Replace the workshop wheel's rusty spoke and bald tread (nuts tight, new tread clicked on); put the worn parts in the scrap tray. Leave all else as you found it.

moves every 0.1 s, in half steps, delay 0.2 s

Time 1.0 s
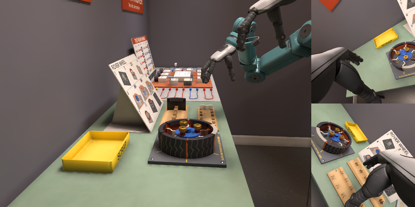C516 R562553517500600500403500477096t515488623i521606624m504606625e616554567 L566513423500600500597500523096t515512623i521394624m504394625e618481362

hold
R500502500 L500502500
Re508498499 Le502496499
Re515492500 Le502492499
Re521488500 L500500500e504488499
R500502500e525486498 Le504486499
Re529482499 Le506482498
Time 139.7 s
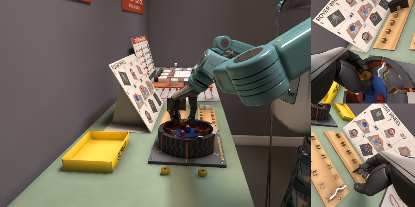C516 R552570562500600500402500478024t515527624i524566625m506566625e644539574 L523577466500600498565499424029t515476625i524432625m506431626e547519374

L496498499502580499500
L497498499501578497500
L498500501501576497500
L499500503500582500500
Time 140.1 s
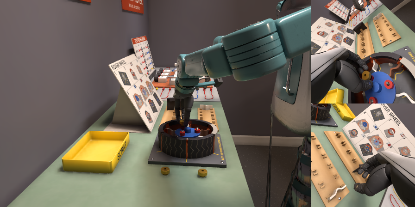C516 R552570562500600500402500478024t515527624i524566625m506566625e644539574 L522577465500600499509499400029t515475625i524432625m506431626e544511376

L501500502500596500500
L503500501500608500500
L501500502502612499500
L501500502500614500500e495486628
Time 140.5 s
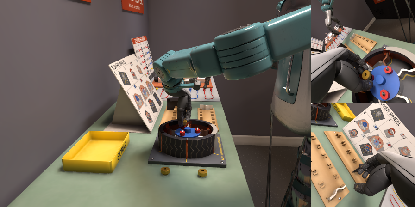C516 R552570562500600500402500478024t515527624i524566625m506566625e644539574 L522577465500600499456499410029t515475625i524432625m506431626e542514385

L500498500498614501500
L498498501499614503500
L500500500499614503500
L500500500497614503500
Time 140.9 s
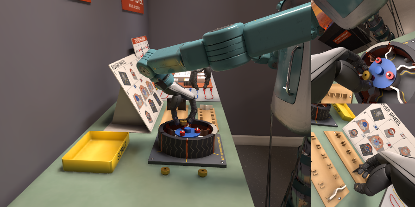C516 R552570562500600500402500478024t515527624i524566625m506566625e644539574 L522577466500600501404501471029t515475625i524432625m506431626e541512410

L500500500497614503500
L497500499497604503500
L497500499497564503500
hold
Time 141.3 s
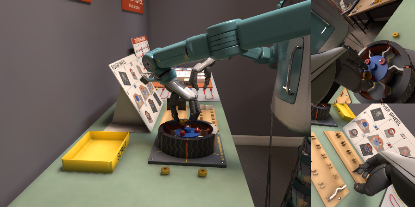C516 R552570562500600500402500478024t515527624i524566625m506566625e644539574 L523577466501600501419500558029t515475625i524432625m506431626e548510433

L498500501498504501500
hold
L500500500
hold
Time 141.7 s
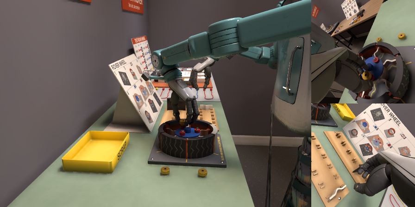C516 R552570562500600500402500478024t515527624i524566625m506566625e644539574 L522577466500600500431500572029t515475625i524432625m506431626e548509434

Lt500499500i500501500m500501500
Lt500494500i500505500m500506500
L500500500501496502500
Lt500495500i500506500m500506500
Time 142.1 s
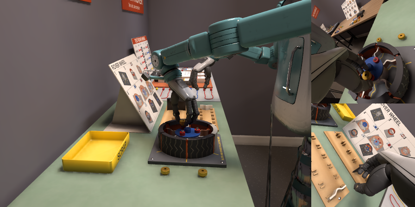C516 R552570562500600500402500478024t515527624i524566625m506566625e644539574 L522577466500600500431500572028t515475625i524432625m506432626e548509434

L499500498500494500500t500498500i500501500m500501500
L499500498500468500500t501492498i499504499m500504498
L500502500500428500500t502484495i498507497m500508496
L499502498500400500500t503479492i498510496m499511495e482506456
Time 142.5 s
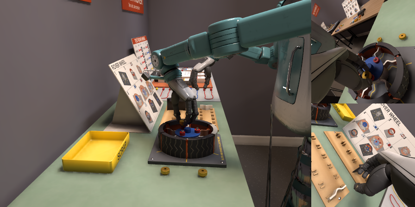C516 R552570562500600500402500478024t515527624i524566625m506566625e644539574 L522577466499600500429500570020t515471625i524436626m506436626e548509433

L499502498500390500500t502480493
L499500498500388500500t502480493i498510497
L499500498502388499500e474518372
L499500498502388499500m500510496
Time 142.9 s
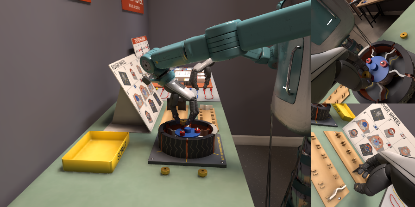C516 R552570562500600500402500478024t515527624i524566625m506566625e644539574 L522577465499600499401499514016t515469624i524437625m506437625e544511424

L499500498502388499500
L499500498502388499500e508512374
L499500498503388501500
L500500500503396501500
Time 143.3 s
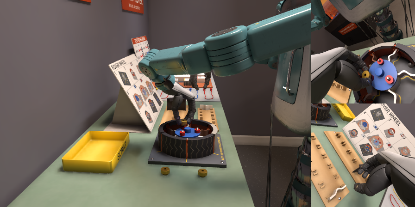C516 R552570562500600500402500478024t515527624i524566625m506566625e644539574 L522577465500600498428499430016t515468624i523437625m506437625e542515392

L499502498503406501500
L500502500502414499500
L502502499502418499500
L502502499500420500500
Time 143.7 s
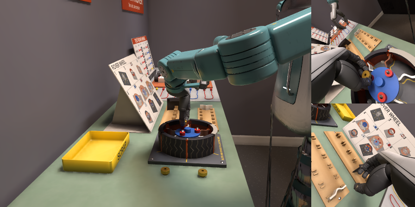C516 R552570562500600500402500478024t515527624i524566625m506566625e644539574 L522577465500600499486499401016t516468624i523437625m506438625e544515378

L502502499500418500500
L501502502500408500500
L501500502501396502500
L498500501501390502500
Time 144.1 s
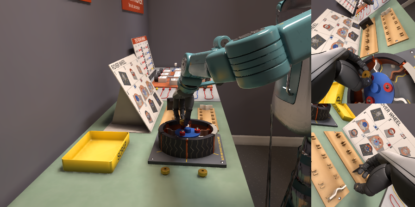C516 R552570562500600500402500478024t515527624i524566625m506566625e644539574 L522577465501600499550499414016t516468624i523437625m506438625e547519374

L498500501501388502500t500481494i499511497
L498500501500388500500
L500500500498398501500e510538591
L500498500498436501500
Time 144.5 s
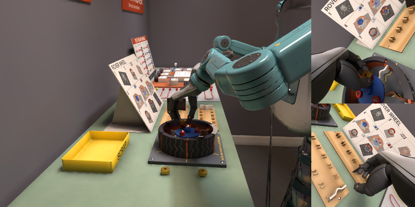C516 R552570562500600500402500478024t515527624i524566625m506566625e644539574 L522577465501600501594499465016t516469624i524437625m506438625e549528382

L500494500t500479493i498509497m500508497
hold
hold
hold
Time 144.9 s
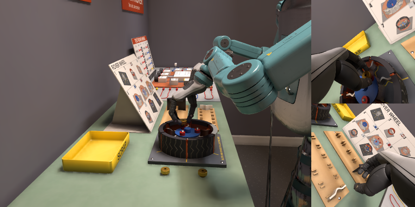C516 R552570562500600500402500478024t515527624i524566625m506566625e644539574 L522576465500600501599499513016t515469624i524438625m506438625e551533395

hold
L502498499500502500500
L501484489500510500500
L497470472500520500500
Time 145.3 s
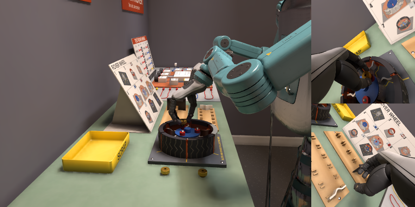C516 R552570562500600500402500478024t515527624i524566625m506566625e644539574 L522576465500600500599500512016t514469624i524438625m506438625e551533395

L492472435500538500500
L489484401500554500500e514458353
L490494377500562500500e537442328
L489498369499566498500
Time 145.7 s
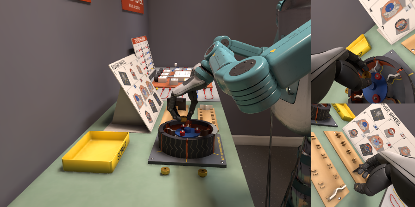C516 R552570562500600500402500478024t515527624i524566625m506566625e644539574 L522571459500600500600500497016t514469624i524438625m506438625e550530384

L489504369499570498500
L491516375499570498500
L492552402502568499500
L492586437502566499500
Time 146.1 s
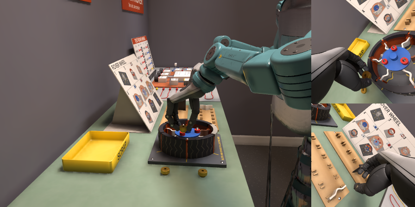C516 R552570562500600500402500478024t515527624i524566625m506566625e644539574 L520571433501600499588499452016t514469624i524438625m506438625e561517350

L494598468502556499500
L496586489500544500500
L499562498501528502500
L500540500t503480493m500510496e488510514
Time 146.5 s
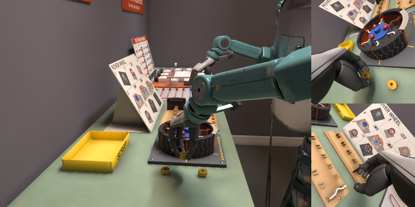C516 R552570562500600500402500478024t515527624i524566625m506566625e644539574 L518586418501600500557500418016t514469624i524438625m506438625e569512342

L502522499498504501500
hold
L500500500500500500500
hold
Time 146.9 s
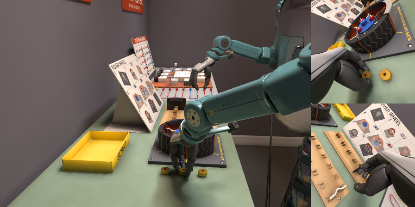C516 R552570562500600500402500478024t515527624i524566625m506566625e644539574 L518596417500600500546500411016t515469624i524438625m506438625e566515345

hold
Lt501490497i499505498m500505498
Lt499500500i500501500m500501500
Lt500501500i500499500m500499500
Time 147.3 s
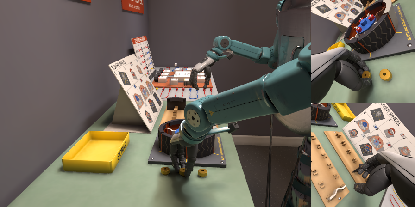C516 R552570562500600500402500478024t515527624i524566625m506566625e644539574 L518596417500600500546500411016t515469624i524438625m506438625e566515345

Lt500501500i500498500m500498500
Lt500501500i500498500m500498500
Lt500502500i500497500m500497500
Lt500505500i500495500m500495500
Lt500504500i500496500
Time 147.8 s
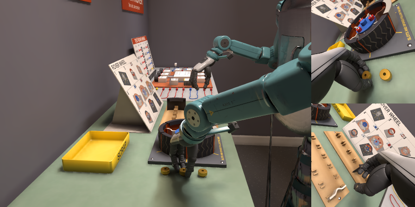C516 R552570562500600500402500478024t515527624i524566625m506566625e644539574 L518596417500600500546500411022t515472624i524434625m506435626e566515345

Li500498500
hold
L500492500
L500476500500496500500
L500454500500486500500
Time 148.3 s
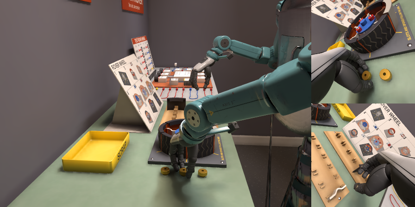C516 R552570562500600500402500478024t515527624i524566625m506566625e644539574 L518596417500600500546500411030t515476624i524431625m506431626e566514345

L500432500500470500500
L502414512499456498500
L503402535499444498500
L504420566500436500500
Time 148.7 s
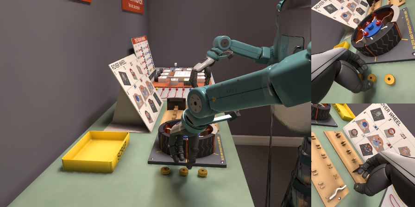C516 R552570562500600500402500478024t515527624i524566625m506566625e644539574 L518584418500600500558500419030t515476624i524431625m506431626e569511341

L509456600500432500500
L509484621500432500500e422564617
L510494629501434502500e422566649
L512504629501434502500e436562668
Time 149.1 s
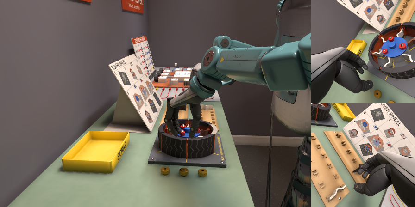C516 R552570562500600500402500478024t515527624i524566625m506566625e644539574 L520571434501600500588499453030t515476624i524431625m506431626e559519355

L513512624500436500500e458556675
L512522601498446501500e483542650
L510534564498462501500
L506544532500478500500
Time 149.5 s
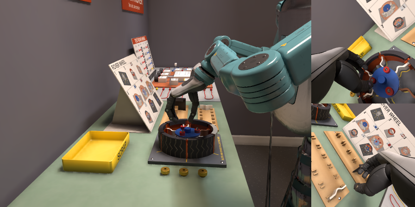C516 R552570562500600500402500478024t515527624i524566625m506566625e644539574 L521572459500600501600500498030t515476624i524431625m506431626e549530388

L503544510500490500500
L501532502
hold
L500504500
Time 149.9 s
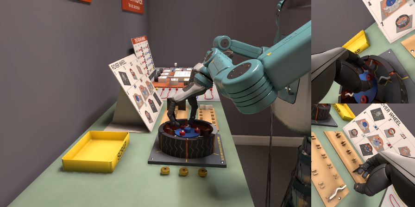C516 R552570562500600500402500478024t515527624i524566625m506566625e644539574 L522579465500600500599500513030t515476624i524431625m506431626e551534395

hold
hold
Lt500496500i500503500m500503500
Lt500494500i500505500m500506500
Li500505500
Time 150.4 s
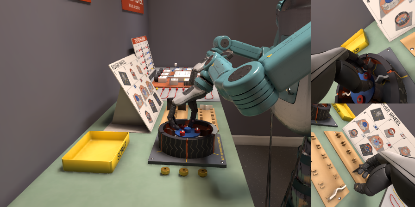C516 R552570562500600500402500478024t515527624i524566625m506566625e644539574 L522581465500600500599500513029t515475624i524431625m506431626e552534395

Lt500495500i500505500m500506500
Lt500496500i500505500m500506500
Lt500496500i500505500m500506500
Lt500495500i500505500m500506500
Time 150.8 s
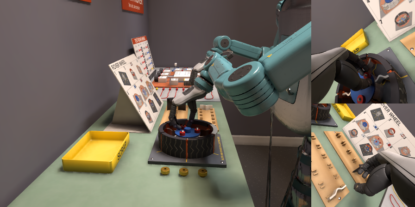C516 R552570562500600500402500478024t515527624i524566625m506566625e644539574 L522581465500600500599500513016t515469625i524438625m506439626e552534395

Lt500495500i500505500m500506500
Lt500498499i499501499m500501499
Lt501493498i499503499m500502498
Lt501488496i499504498m500504497
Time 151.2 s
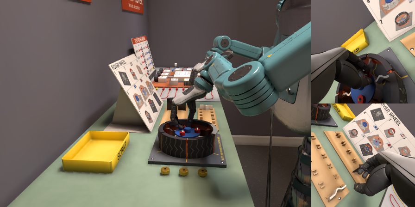C516 R552570562500600500402500478024t515527624i524566625m506566625e644539574 L522581465500600500599500513010t515468625i524441626m506443626e552534395

Lt501487496i499506498m500505497
L500498500i499507498m500506497
L500484500
L499466498500504500500
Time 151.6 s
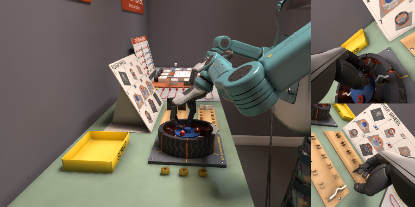C516 R552570562500600500402500478024t515527624i524566625m506566625e644539574 L522581465500600500599500513009t515466624i524441625m506443625e552534395

L500458479500514500500
L500458454500524500500
L498474416500538500500e503464384
L497488387499548498500e521452344
